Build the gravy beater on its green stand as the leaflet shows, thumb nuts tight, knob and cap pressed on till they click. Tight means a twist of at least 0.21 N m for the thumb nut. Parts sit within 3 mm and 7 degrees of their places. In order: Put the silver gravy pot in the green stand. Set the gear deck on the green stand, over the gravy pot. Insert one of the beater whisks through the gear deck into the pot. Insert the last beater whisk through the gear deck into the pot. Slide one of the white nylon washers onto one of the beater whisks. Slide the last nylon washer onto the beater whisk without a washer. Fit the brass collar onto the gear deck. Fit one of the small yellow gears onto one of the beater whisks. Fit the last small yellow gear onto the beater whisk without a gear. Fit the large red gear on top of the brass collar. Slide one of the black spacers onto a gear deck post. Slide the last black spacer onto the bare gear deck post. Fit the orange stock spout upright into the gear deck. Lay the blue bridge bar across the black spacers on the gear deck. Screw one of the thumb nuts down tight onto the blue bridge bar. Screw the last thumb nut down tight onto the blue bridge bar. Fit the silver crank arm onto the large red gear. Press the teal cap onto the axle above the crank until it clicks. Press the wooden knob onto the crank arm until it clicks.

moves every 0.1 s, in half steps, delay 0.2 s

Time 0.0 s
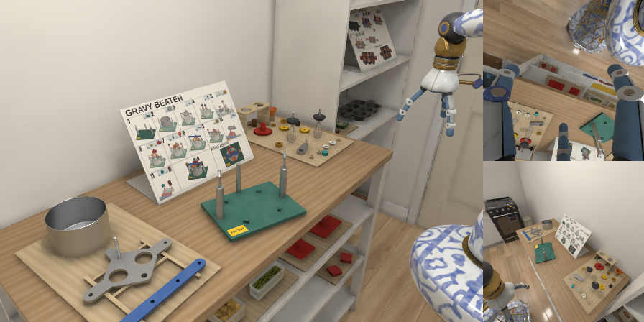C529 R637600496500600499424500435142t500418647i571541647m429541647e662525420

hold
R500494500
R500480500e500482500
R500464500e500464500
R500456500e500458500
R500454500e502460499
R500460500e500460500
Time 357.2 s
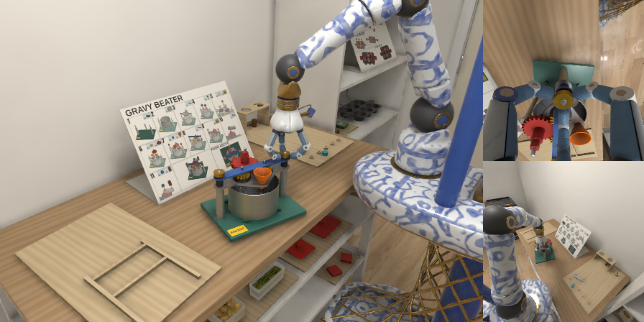C529 R533624486500600500521500402033t500475633i521512632m479513633e602519493

R502500499502386499500
R500500500502386499500
R500500500500394500500
R500500500500436500500
R500500500500478500500
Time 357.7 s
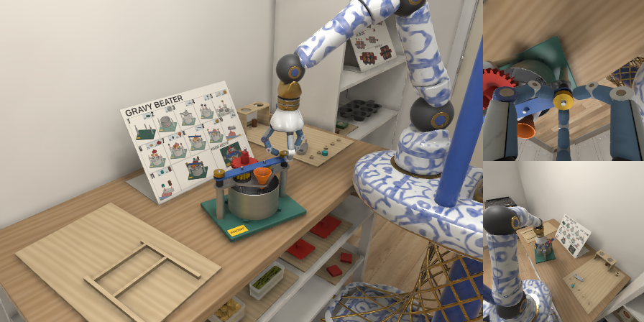C529 R533624486500600500596500472033t500475633i521512632m479513633e602518497

hold
hold
R501500502500506500500t500503500i498499501m503498500
R501500502500518500500t500506500i496498501m504497500
R500498500500556500500m505497500
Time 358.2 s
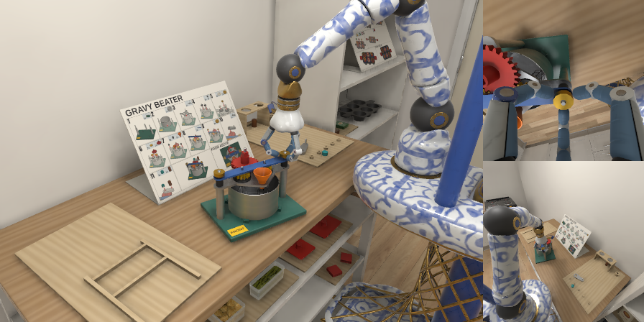C529 R533624486500600500600500491032t500475633i521512632m479513633e601518498

R500498500500594500500t500499500i495497500m501499500
R500500500498610501500t500501498i497498498m503498498
R500500500498612501500t500506496i491496494m509494494
R500500500500614500500t500510494i486493490m514491490e502502478
R498500501500616500500t500510494i484492489m515490488
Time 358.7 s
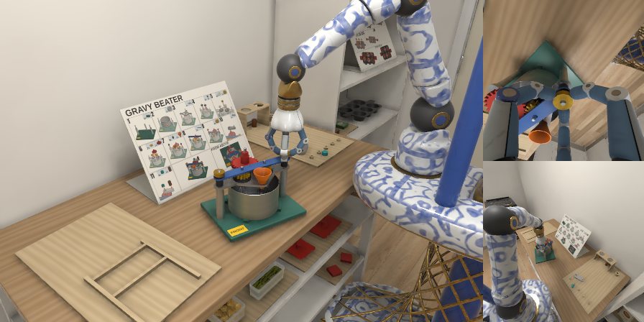C529 R533624486500600500568500427025t500479632i518509633m482511633e602518496

R498498501500614500500i485493490m515490489
R498498501499612498500
R498498501498612501500
R498498501498616501500
R499496503500614500500
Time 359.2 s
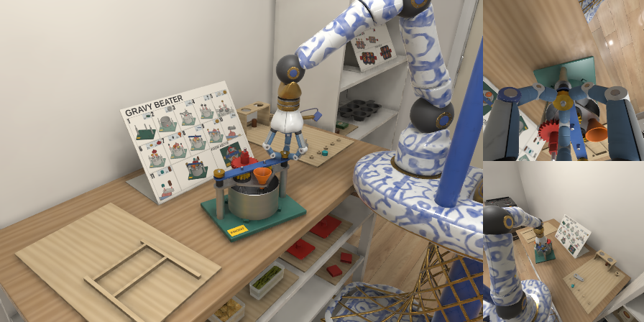C529 R533624486501600500466500406022t500481631i517508632m484511632e602519492

R499498503499614498500
R499498503498614501500e501500481
R499498503498612501500
R501498502500612500500i484495490
R501498502500614500500
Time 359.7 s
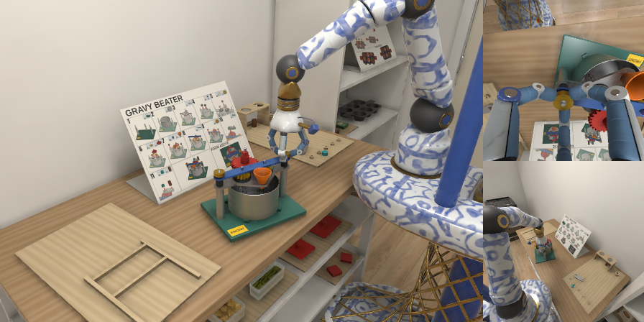C529 R533624486500600500401500488022t500481631i517507632m484511632e602519488

R501498502498614501500
R502496504498612501500
R502496504500612500500e503504476
R501498502500614500500
R503498501498614501500
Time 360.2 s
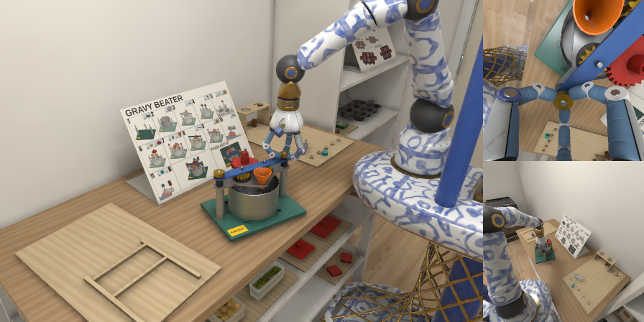C529 R533624486500600500444500583022t500481631i517507632m484511632e603519483

R503498501498614501500i482498490m512487490
R500498500500612500500m508485491
R500498500500614500500i482499490m505483491e502510470
R505498497500616500500t500510494i485501492m505480491
R507496496500606500500i486504493m503477491
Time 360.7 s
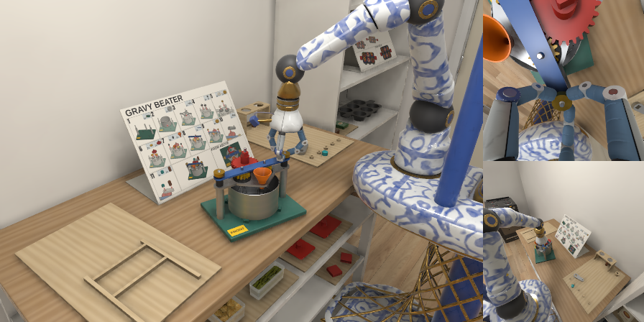C529 R532624486500600500547500588021t500480632i515504631m490517631e603521477

R504498495500566500500t500513494i485502493m505477490
R503498494t500513493i485503493m505476490
hold
Rm505475489
Rt500510495i490500495m506481492
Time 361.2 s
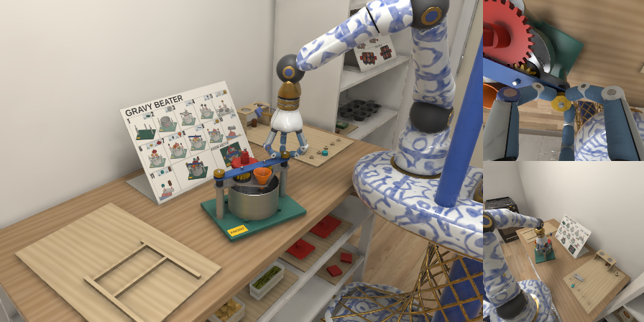C529 R533624487499600500590501544020t500480632i514504631m490517632e604522472

R502498492t500503499i496501499m503495498
Rt500499500i500501500m499500500
Rt500499500i500501500m498500500
Rt500498500i500501499m497499500
Rt500498500i500502499m497499500
Rt500495500i503505499m493500500
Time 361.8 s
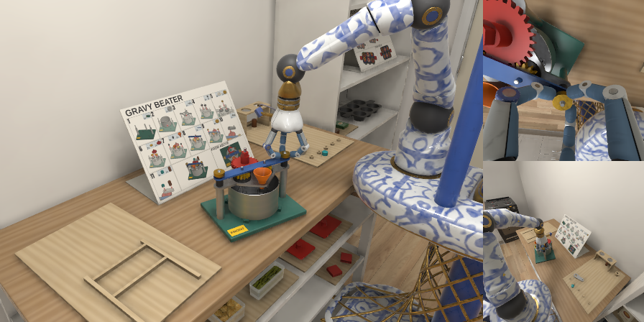C529 R533624486499600500590501544025t500479633i518504632m489520632e604522472

Ri506507499m490499500
Ri506508500m491497501
Ri503507501m495496501
Ri500503501
Ri498501501m499498500
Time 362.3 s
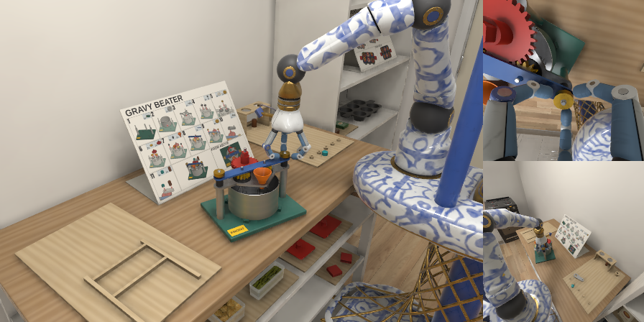C529 R533624486499600500590501544038t500474633i524511632m478517633e604522471

hold
hold
R501480502t500495500i505503500m495502500
R500462504t500494500
R501470524500494500500
R503488548499486498500
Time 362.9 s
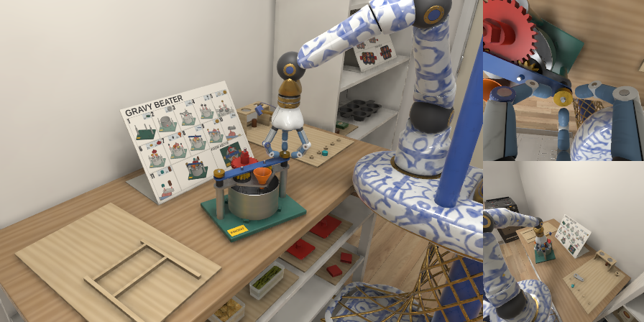C529 R533621486499600500590500544043t500471633i525515633m475515633e605522472

R503508573499480498500
R501524592500476500500
R502532598503474501500
R505534599503472501500
R507534598500472500500
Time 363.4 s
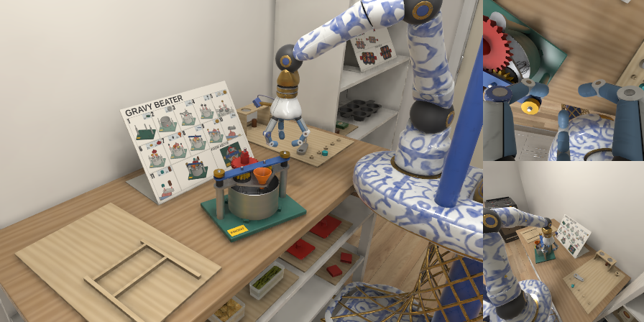C529 R534622504500600499581500559049t500467633i528516633m472516633e602521479

R509534599500472500500
R515534596503472501500
R521534595503470501500
R528534592500470500500
R539536590500472500500
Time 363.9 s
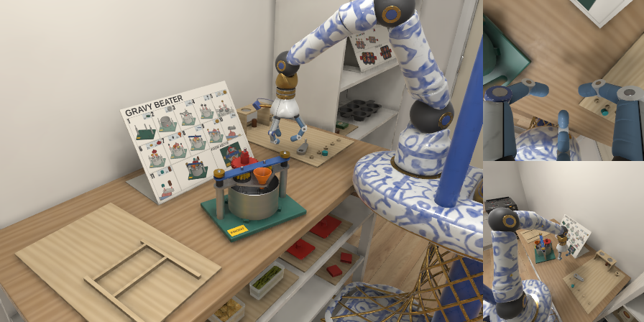C529 R537632531500600500562500579049t500467633i528516633m472516633e593524489

R550534582503472501500e489506544
R562532574503472501500e497502542
R564532566503474501500e501502545
R559532559500478500500
R542528541500484500500
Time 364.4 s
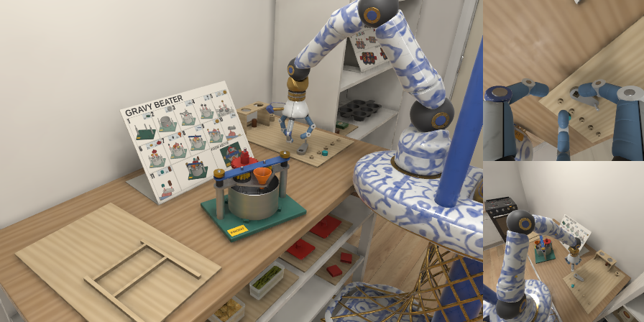C529 R550642554500600500538500592049t500467633i528516633m472516633e588526503

R523522522502492499500
R511514508502496499500
R504506503
R501502502
hold
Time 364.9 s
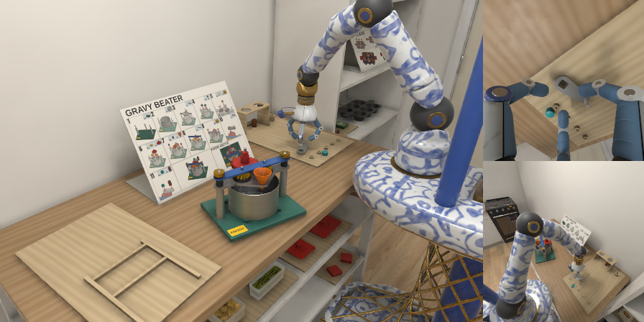C529 R558648562500600500528500596049t500467633i528516633m472516633e588528511

hold
R499516498
R499534498
R500540500
R501538502
R500534500
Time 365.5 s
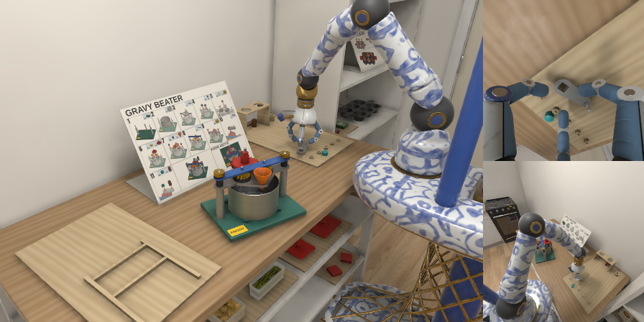C529 R558652562500600500528500596049t500467633i528516633m472516633e585530513

R500530500
R500516500
R500504500
hold
Ri500500501
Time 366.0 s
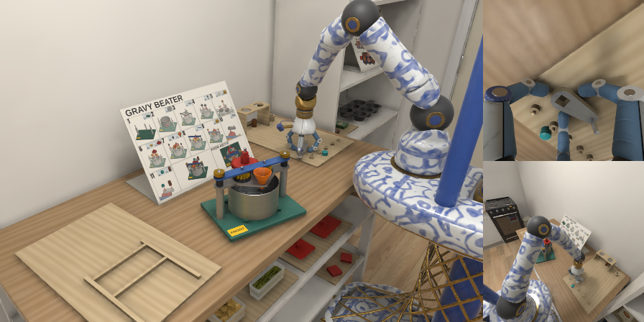C529 R558660562500600500528500596049t500467633i528516633m472516633e581534516

Rt500503500i497498500m502499500
Rt500505500i495497500m504498500
hold
Ri496497500m504498500
Rt500505500i496497500m504498500
Rt500506500i496498500m504498500
Ri500501500m499500500
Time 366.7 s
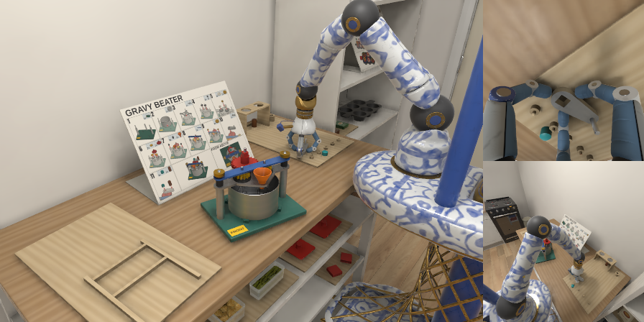C529 R558660562500600500528500596039t500472633i523513633m476514632e581534516

Rt500500499i496498498m503498498
Rt500502497i493496496m507496496
Rt500504497i489493494m510495495
Rt500505497
Ri490495495
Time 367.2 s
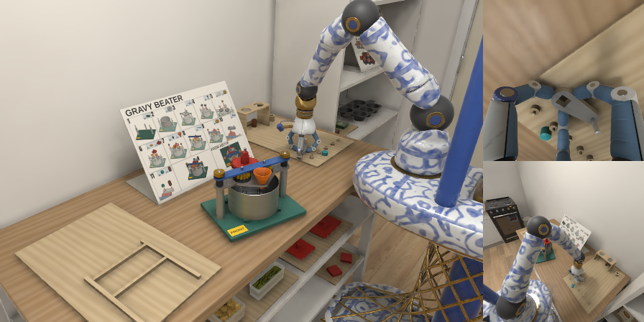C529 R558660562500600500528500596034t500475632i522512632m477512632e581534516

hold
hold
R500478500m510497496
R499458498
R495446487500502500500
R483440473500506500500
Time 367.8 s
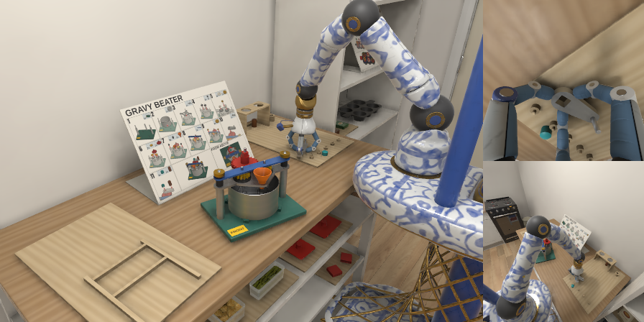C529 R558658562500600500528500596033t500476631i522512632m478511632e582533515

R468442449500512500500
R455444429500516500500
R451448420500518500500t500504499m510498495
R449450416497518499500
R450454413497518499500
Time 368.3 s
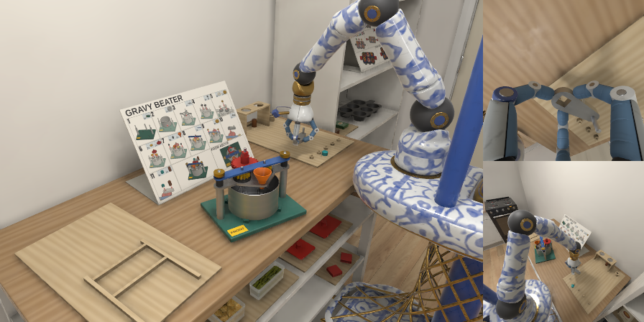C529 R552643551499600501536500593033t500476631i522512633m478512632e590525503

R449454416500518500500
R452454417500518500500e511498453
R451454415497518499500t500503499i489496494m510498495
R448454414497518499500
R446454415500520500500
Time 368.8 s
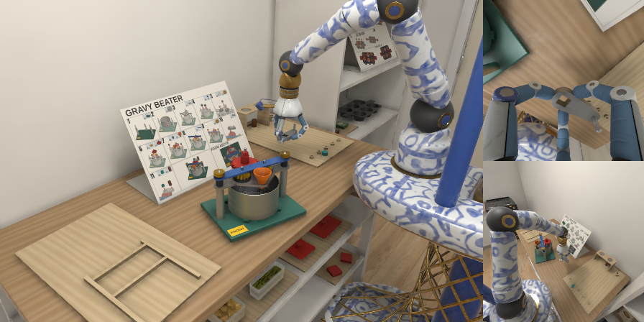C529 R537629528500600501552500585033t500476632i522512633m478512632e595522489

R448456414500520500500
R450458413498518501500
R448460414498518501500
R448460414497518499500
R451466415497518499500
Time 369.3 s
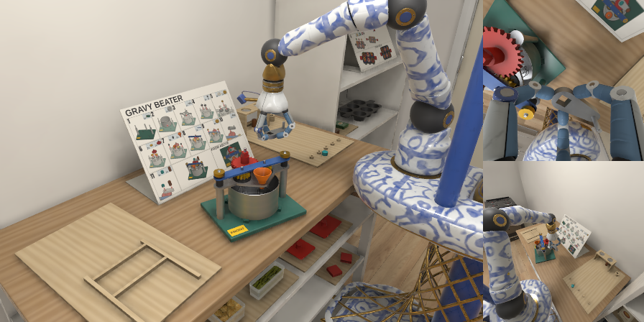C529 R523617504500600501567500574033t500476632i522512633m478512632e595524479

R453474423500518500500m511499494
R467490447500512500500
R482506471498506501500
R493510488t500502499
hold
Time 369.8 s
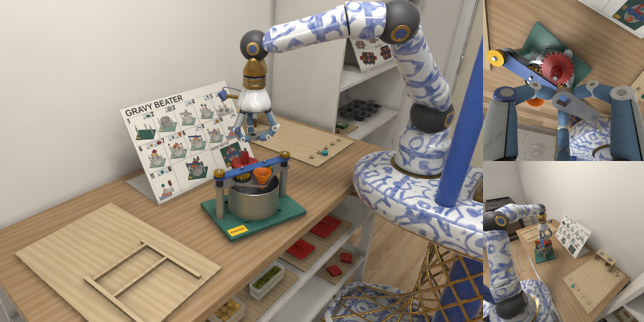C529 R510609483501600501578499563033t500476632i522512633m478512632e589531471

hold
R500500500i488497493
hold
hold
hold
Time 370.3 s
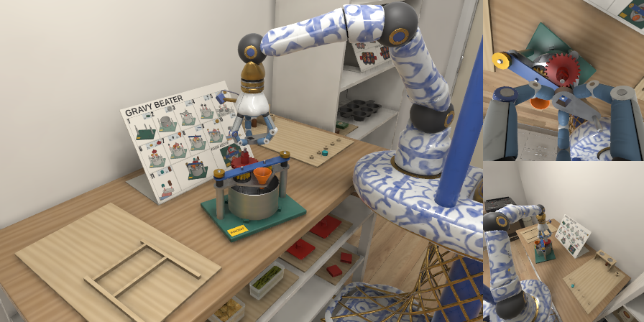C529 R509611481500600500578500562033t500476632i523512633m479513632e588532470

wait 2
R492502502504504498500t500502500
R483508502507508496500
R480516501509508495500e475532482
R483518502509506495500
R491518500510504497500
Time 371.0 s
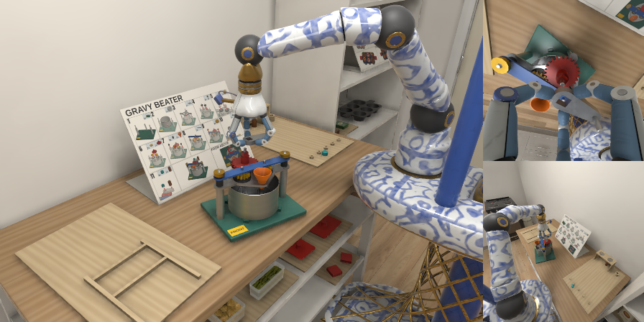C529 R507612481502600502580497560033t500476632i523512632m479513632e586534469

R498520501508502498500
R502516499506500499500
R500514500504500500500
R500510500i487497493
R501506502
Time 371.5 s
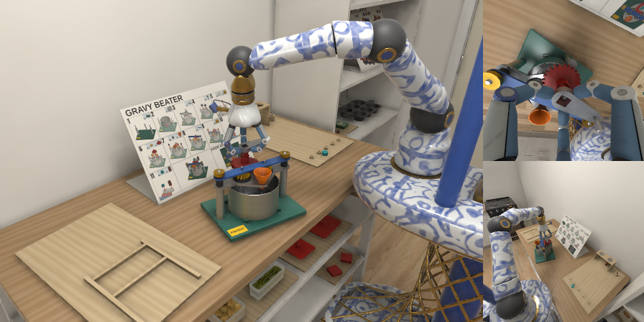C529 R505617482505599510582490557033t500476632i523512632m479513632e582540466

hold
R502500504t500501499
R501500506502500499500
R501500506500500500500
R502500504492500502500
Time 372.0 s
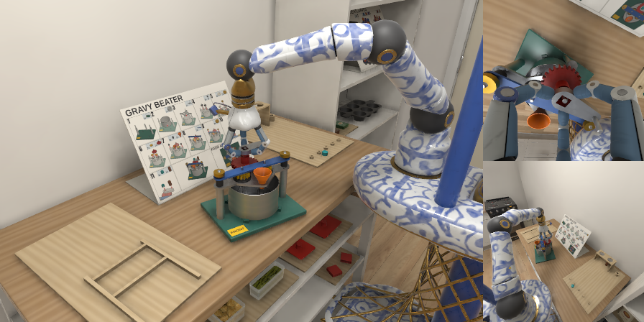C529 R505619482505599511582490556034t500476632i522512632m478513632e581541465

R501500502486500503500
R501500502488500504500
R500500500494500501500
R499502498i488498494
hold
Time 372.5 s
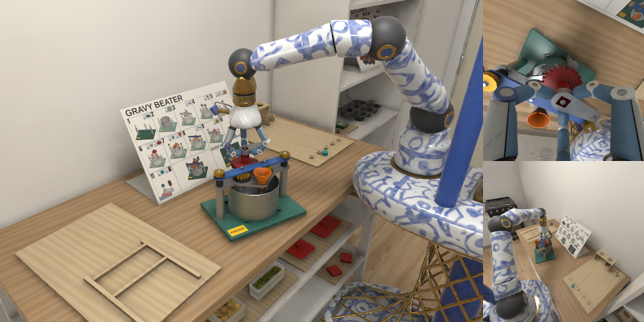C529 R505619483503600504582495557034t500476632i522512632m478513632e582539468

hold
hold
R500504500
R500508500t500501500
R500508500
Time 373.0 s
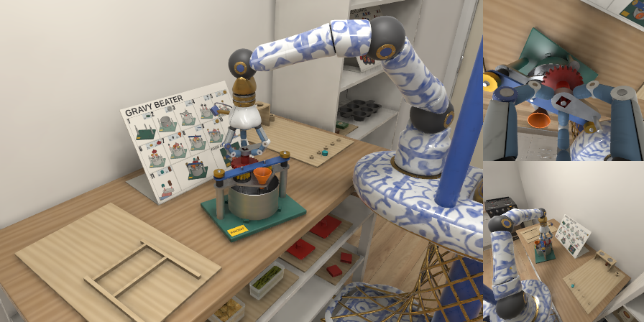C529 R505620482503600503582496557034t500476632i522512632m478513632e582539468

R500508500i487498494
hold
hold
hold
Rt500501500i493499497m506499498
R500502500t500499500i499500500m501500500
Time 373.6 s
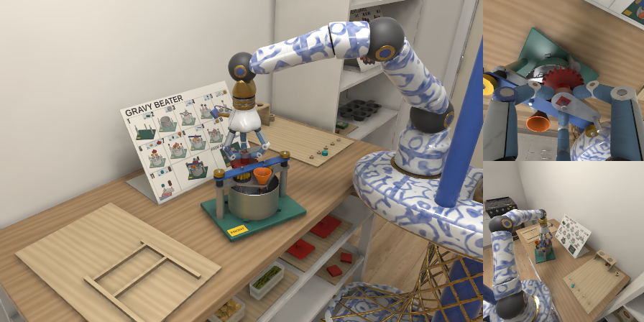C529 R505621482503600503582496557034t500476632i522512632m478513632e581539468

Ri501500500m499500500
R500496500t500498500i502501500m498501500
R502480499t500497500i502501500m498501500
R503462501t500497500i502502500m498502500
R501452502t500497500i502502500
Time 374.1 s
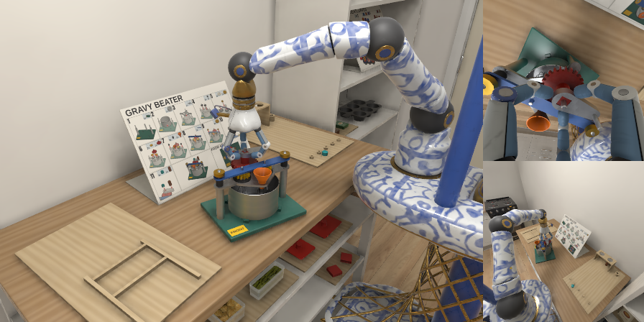C529 R505621482503600503582495557037t500474632i524513632m476513632e581539468

R500446504m498501500
R505442513500500500500t500498500
R512440527i501501500
R525472555500498500500
R533508580498496501500
